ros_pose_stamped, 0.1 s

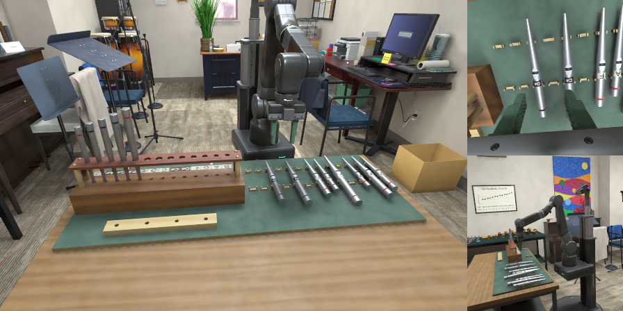R 497 -94 174, 6 -2 -100, 16 99 -1, 50. Base. Camera 1214 -416 541, -85 19 -48, 22 98 0
pose: {position: {x: 0.4973, y: -0.0936, z: 0.1738}, orientation: {x: 0.080, y: 0.996, z: -0.008, w: 0.029}}
gripper: {position: 0.0501}
base: {forward: 0.0000, left: 0.0000, turn_left: 0.000}

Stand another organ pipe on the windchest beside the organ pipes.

pose: {position: {x: 0.5079, y: -0.0408, z: 0.1634}, orientation: {x: 0.075, y: 0.997, z: 0.000, w: -0.033}}
gripper: {position: 0.0291}
base: {forward: 0.0000, left: -0.0002, turn_left: 0.000}
